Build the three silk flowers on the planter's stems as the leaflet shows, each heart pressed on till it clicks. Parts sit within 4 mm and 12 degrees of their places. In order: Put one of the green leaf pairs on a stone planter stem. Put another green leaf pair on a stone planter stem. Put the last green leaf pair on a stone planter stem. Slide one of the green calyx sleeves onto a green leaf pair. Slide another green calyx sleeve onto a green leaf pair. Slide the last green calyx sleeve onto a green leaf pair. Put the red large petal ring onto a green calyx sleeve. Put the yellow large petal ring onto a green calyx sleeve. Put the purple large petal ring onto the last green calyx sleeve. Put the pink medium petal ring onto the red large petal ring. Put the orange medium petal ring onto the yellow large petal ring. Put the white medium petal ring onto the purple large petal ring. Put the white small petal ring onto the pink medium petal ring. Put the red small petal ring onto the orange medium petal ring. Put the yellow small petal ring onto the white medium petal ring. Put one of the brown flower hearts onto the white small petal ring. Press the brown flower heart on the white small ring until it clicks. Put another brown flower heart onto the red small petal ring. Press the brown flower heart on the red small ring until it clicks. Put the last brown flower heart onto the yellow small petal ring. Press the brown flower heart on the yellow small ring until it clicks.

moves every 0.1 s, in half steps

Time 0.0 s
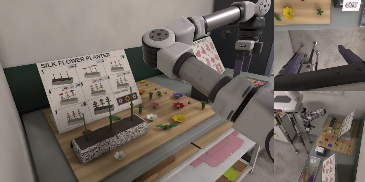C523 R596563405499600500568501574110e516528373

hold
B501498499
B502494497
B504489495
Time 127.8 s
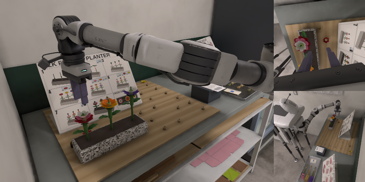C523 R452573384501600499429501570043e532532347

R486548543500462500500
R488556533500462500500
R490564525500464500500
R493568517501464502500
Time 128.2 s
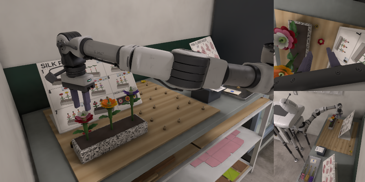C523 R449586391501600499412501548043e529537352

R495574512501462502500
R496576506500464500500
R498570505500474500500
R501558502500484500500
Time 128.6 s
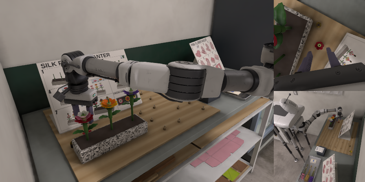C523 R449599392501600499404501529043e528544351

R500534500500492500500
hold
hold
hold
R500516500
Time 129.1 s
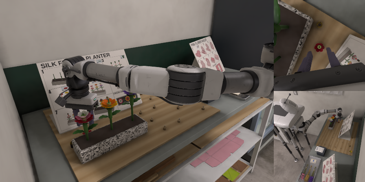C523 R449604392501600499403501525043e528546350

R500534500
R500544500
R500538500
R500524500
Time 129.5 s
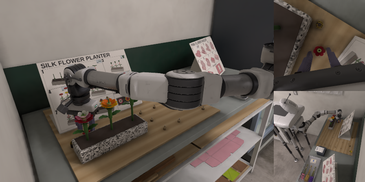C523 R449610392501600499403501525043e528550350

hold
hold
R500498500500500500497
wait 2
R500500500500500500496
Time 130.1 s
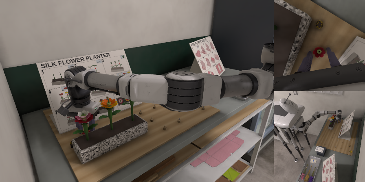C523 R449612392501600499403501525043e528550350

hold
R500500500500500500497
hold
R500500500500500500497
hold
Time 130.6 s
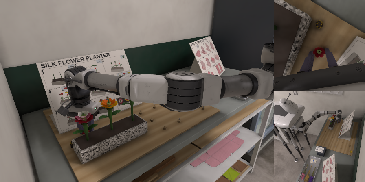C523 R449612392501600499403501525034e528550350

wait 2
R500492500
R500480500
R502456499
R505434502
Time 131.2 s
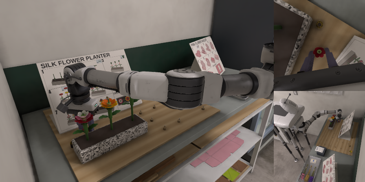C523 R449608392501600499403501525034e528548350

R513414507500498500500
R523408513
R535414520
R547426525
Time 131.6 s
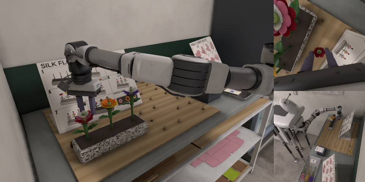C523 R453590395500600499403501524034e530539348

R551438525500498500500
R556446521
R559444506
R560438485
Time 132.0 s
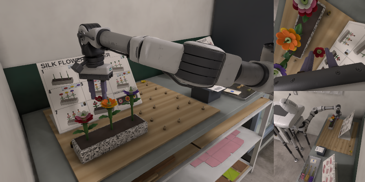C523 R465577399500600499403500523034e535531343

R548442462
R533452450502498499500
R523462441
R521472440
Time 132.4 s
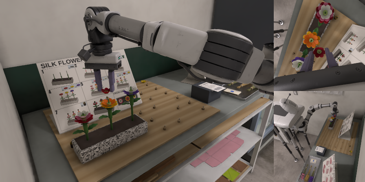C523 R473566389500600499403500522034e542525333

R516494453
R511514469
R504516487
hold
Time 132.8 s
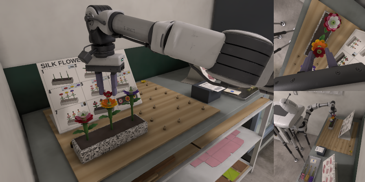C523 R476567382500600499403500522034e546526328

R500500500
hold
R500502500
R500504500
R499506503
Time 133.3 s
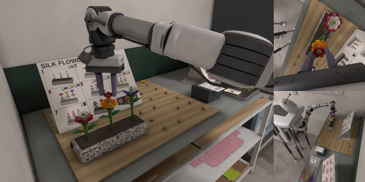C523 R476567381500600499403501522034e546526328

R499508503
R501510502
R500510500
R499510498
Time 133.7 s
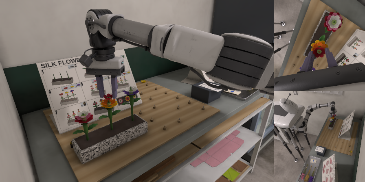C523 R476569382500600499403501523034e545527327

hold
R500502500
hold
hold
R500508500
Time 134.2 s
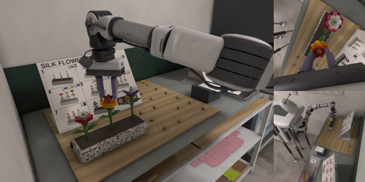C523 R476570382500600499403500523034e545527327

R500516500500500500509
hold
R500504500
hold
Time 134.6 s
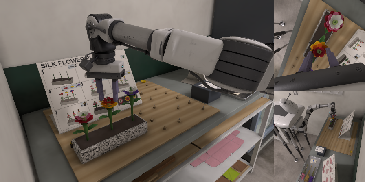C523 R476572382500600499403500522043e545528327

hold
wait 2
R500490500
R502478504
R509460518500498500500
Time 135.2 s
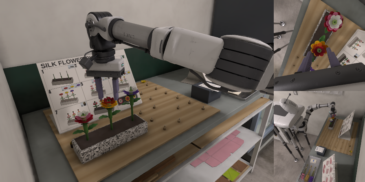C523 R476570382500600499403501523043e545527327

R517450538500496500500
R531462565502494499500
R542482586504494498500e493476526
R549498599504492498500e490482530
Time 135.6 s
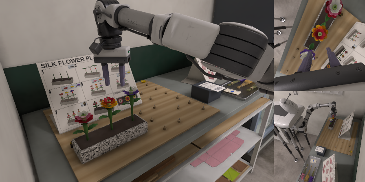C523 R482562395501600501402501519043e544522332

R549508599504490500500e483496529
R545514592504490500500e472522528
R539516584504492500500e470526529
R536518578504492498500
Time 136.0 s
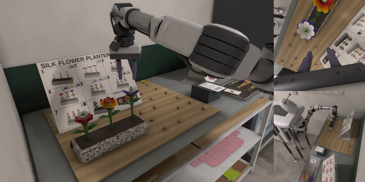C523 R491565414500600503401500512043e540524338

R536518578504492498500
R538520586504492500500
R538522595504490500500
R537524602504488500500
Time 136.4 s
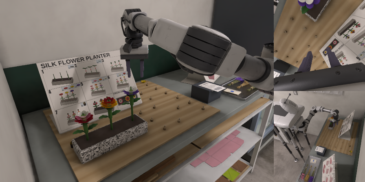C523 R499569432500600506400500506043e535524347

R533524604506488499500
R529524604507490501500
R526524603505490502500
R523524605504488500500
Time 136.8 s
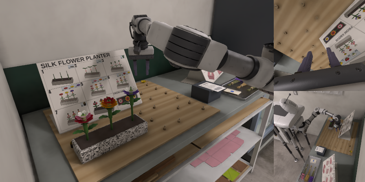C523 R506574454499600509400500497043e530525362

R519522607506488499500
R515524607507488501500
R512524606505490502500
R508522599505490502500
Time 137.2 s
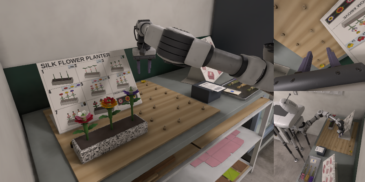C523 R509579477498599513401500489043e528527381

R506520594505490502500
R502518587505492502500
R499518586504492500500
R499524590503492501500
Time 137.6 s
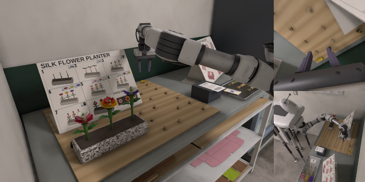C523 R510584496497599516402500482043e529531399

R499528599504492503500
R499534604505492502500
R498538602505490502500
R498550596504492503500
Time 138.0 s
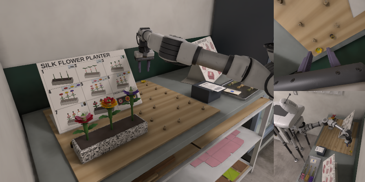C523 R510591518495598518403500476043e535537420

R499558586504494503500
R499558559
R498550530
R498530510
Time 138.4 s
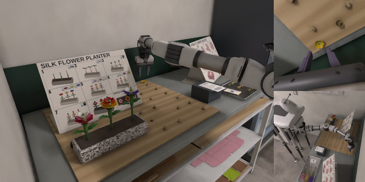C523 R510602531494598519404499473043e543546434

hold
hold
hold
hold
hold
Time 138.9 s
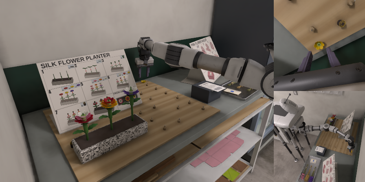C523 R510603531494598519404499474043e542546434

R500488500
R500480500
R500494500
R500514500
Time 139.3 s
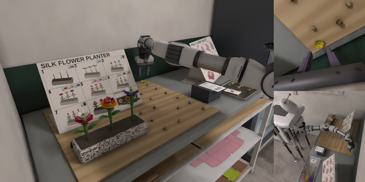C523 R510602531494598519404499474043e543545434

R499518498
hold
hold
hold
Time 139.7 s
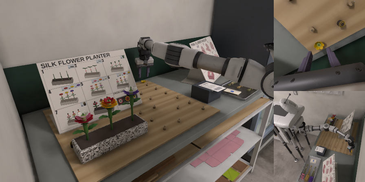C523 R510603531494598519404499474043e542546434

R500490500
R500480500
R500492500
R500514500
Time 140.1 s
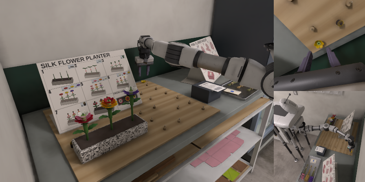C523 R510602531494598519404499474043e542545434

R500520500
hold
hold
hold
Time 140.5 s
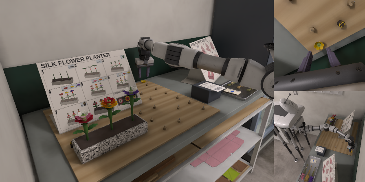C523 R510604531494598519404499474043e542546434

R500488500
R500480500
R500492500
R501514502
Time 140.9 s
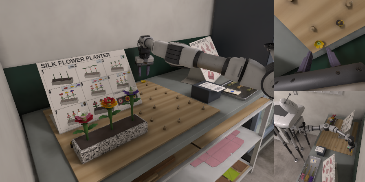C523 R510602531494598519404499474043e542545434

R500518500
R500508500
hold
hold
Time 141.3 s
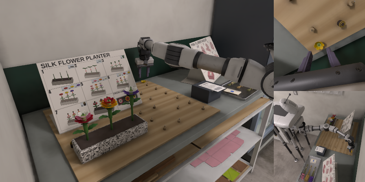C523 R510604531494598519404499474043e542546434

R500488500
R500480500
R500492500
R500514500
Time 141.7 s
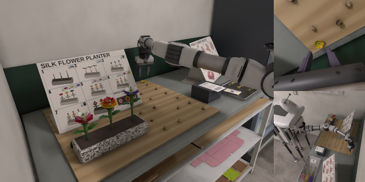C523 R510602531494598519404499474043e542545434

R500518500
hold
R500500500
hold
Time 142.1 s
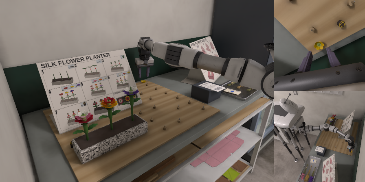C523 R510603531494598519404499474043e542546434

R500504500
R498518501
R497532499
R498542501
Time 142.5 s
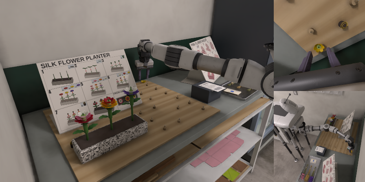C523 R510608531494598519404499474043e542548434

R500540500
R500524500
hold
hold
R500500500500500500497
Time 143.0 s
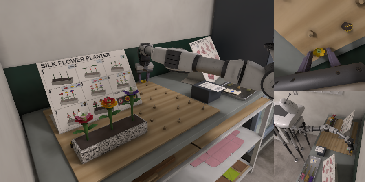C523 R510612531494598519404499474043e542551434

R500500500500500500496
hold
R500500500500500500497
hold
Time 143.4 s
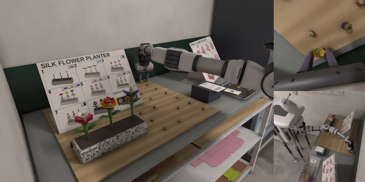C523 R510612531494598519404499474036e542551434

R500500500500500500497
hold
R500500500500500500497
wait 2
R500498500500500500496
R500492500500500500508
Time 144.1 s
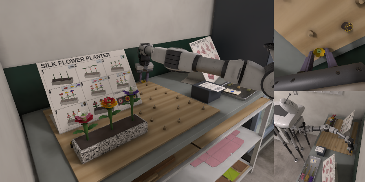C523 R510612531494598519404499474033e542551434

R501482497
R503464476500502500500
R507448449500504500500
R510442423499508498500
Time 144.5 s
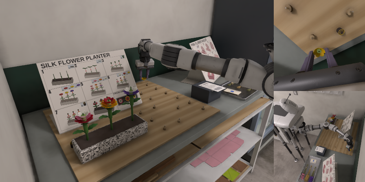C523 R511604524494598520403499476034e538546427

R512448406499512498500
R514454396499514498500
R517458397499514498500
R514464405499514498500
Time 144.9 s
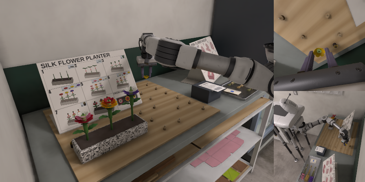C523 R514594503496598520401499485034e529537404

R512470415499512498500
R511470411499512498500
R510466405500516500500
R506464398500516500500
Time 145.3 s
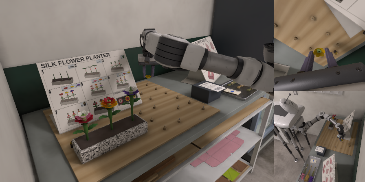C523 R516588484498598521400499495034e526532384

R501464394499516498500
R496462392497518499500
R494462393497518499500
R490462393499518498500
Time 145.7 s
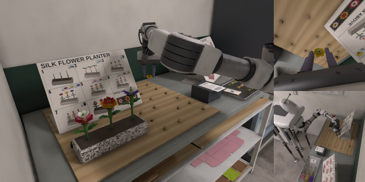C523 R515580461501598520400500507034e529529363

R484462394499518498500
R479462394500518500500
R476462396500516500500
R474464401499516498500
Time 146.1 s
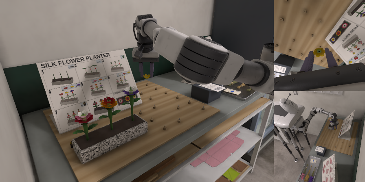C523 R511572439504598520402500519034e534530344

R471468409499514498500
R470470416500512500500
R469470417498512501500
R465468410498512501500
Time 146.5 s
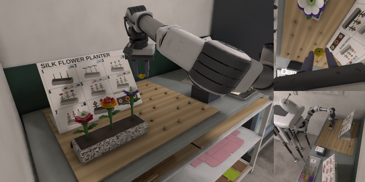C523 R504565421506598519404500529034e540531333

R463470402500512500500
R461474398500512500500
R463482402499510498500
R470498423
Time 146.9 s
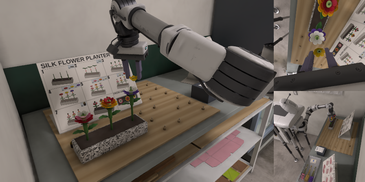C523 R496560400508598519407501536034e545533324

R480512447498502501500
R490512476
R496504493
hold
hold
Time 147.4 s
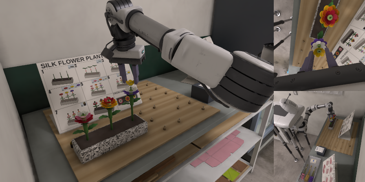C523 R494562395508598518407501536034e547534322

R501502502
R501504502
R501506502
R500508500
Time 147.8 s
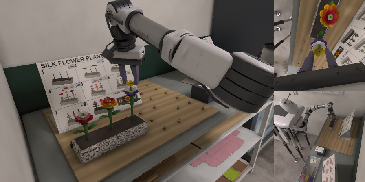C523 R494563395508598518407501536034e547535321

R500510500
R500512500
R500510500
hold
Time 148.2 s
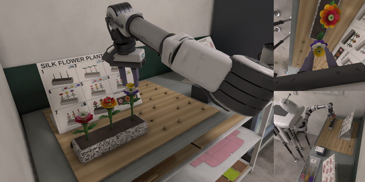C523 R494565395508598518407500536034e547536321

hold
hold
R500508500
R500514500500500500510
R500512500
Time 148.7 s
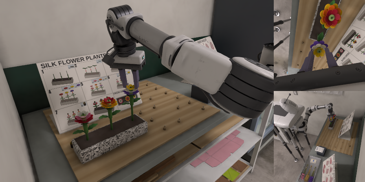C523 R494567395508598518407500536034e547537321

hold
hold
hold
hold
R500498500
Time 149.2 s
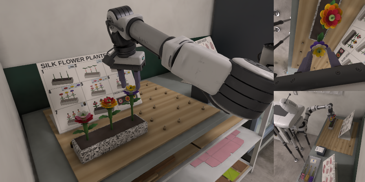C523 R494567395508598518407500536044e547537320

R500488500
R498474501
R488458504498494501500
R474454507496488502497
